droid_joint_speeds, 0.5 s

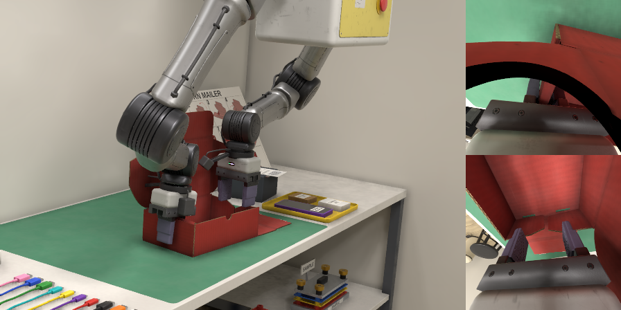R joints 35 24 -101 111 30 -81 15, 211 -38 79, -1 1 -100, 99 -13 -1, 62. L joints 10 38 -70 106 19 -81 60, 242 188 28, 1 12 -99, -12 -98 -12, 15. Torso joints 563. Camera -701 1506 546, 51 -84 -20, -85 -53 7

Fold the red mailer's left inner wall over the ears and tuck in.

[0.00, 0.00, 0.00, 0.01, 0.00, -0.01, 0.00, 0.34, 0.02, -0.01, -0.04, -0.08, 0.00, 0.07, 0.01, 0.88, -0.003]
